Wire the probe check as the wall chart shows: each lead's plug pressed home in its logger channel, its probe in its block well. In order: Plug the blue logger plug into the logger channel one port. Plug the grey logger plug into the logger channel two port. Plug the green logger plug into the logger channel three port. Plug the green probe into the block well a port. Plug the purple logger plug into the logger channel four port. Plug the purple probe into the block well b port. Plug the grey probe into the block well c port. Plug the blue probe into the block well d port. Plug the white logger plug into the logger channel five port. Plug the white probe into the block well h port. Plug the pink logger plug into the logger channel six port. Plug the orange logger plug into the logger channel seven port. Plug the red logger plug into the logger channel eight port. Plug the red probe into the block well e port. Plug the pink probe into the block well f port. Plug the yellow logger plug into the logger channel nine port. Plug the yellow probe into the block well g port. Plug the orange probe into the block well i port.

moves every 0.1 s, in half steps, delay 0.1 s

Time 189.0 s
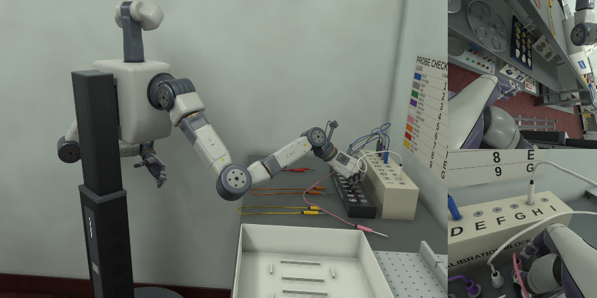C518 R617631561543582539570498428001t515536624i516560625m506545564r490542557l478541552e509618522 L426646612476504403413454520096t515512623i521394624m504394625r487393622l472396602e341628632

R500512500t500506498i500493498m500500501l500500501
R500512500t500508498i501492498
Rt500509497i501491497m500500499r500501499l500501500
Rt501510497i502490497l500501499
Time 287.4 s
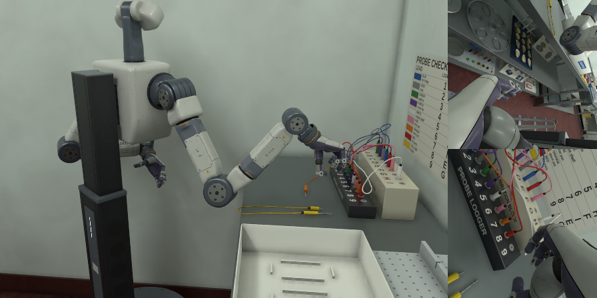C518 R586618532524593472588492546025t516519607i516575607m506544574r490540566l479539559e497630532 L426646612476504403413454520096t515512623i521394624m504394625r487393622l472396602e341628632

R464588480472468505500
R478580487480478504500
R489564494490486502500
R499544496496494501500
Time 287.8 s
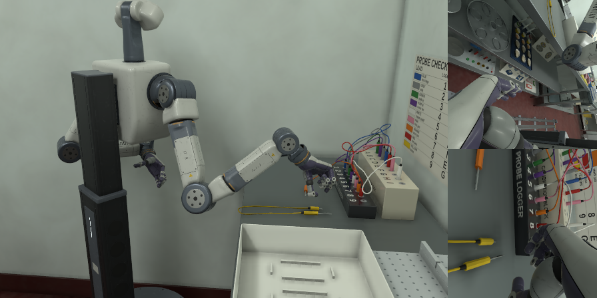C518 R579634527529587459576505565025t516519607i516575607m506544574r490540566l479539559e481633525 L426646612476504403413454520096t515512623i521394624m504394625r487393622l472396602e341628632

R501526497
R502510499
hold
hold
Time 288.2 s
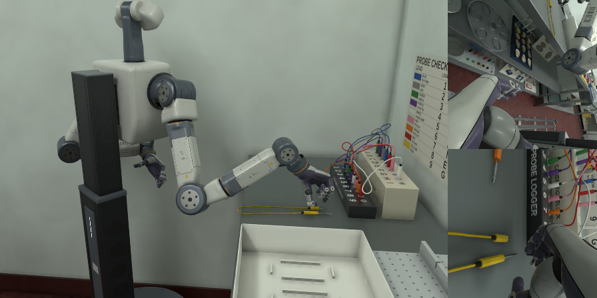C518 R579640527529586459574507567025t516519607i516575607m506544574r490540566l479539559e478634525 L426646612476504403413454520096t515512623i521394624m504394625r487393622l472396602e341628632

R504514499
R507530497
R507542495e491508514
R505542496
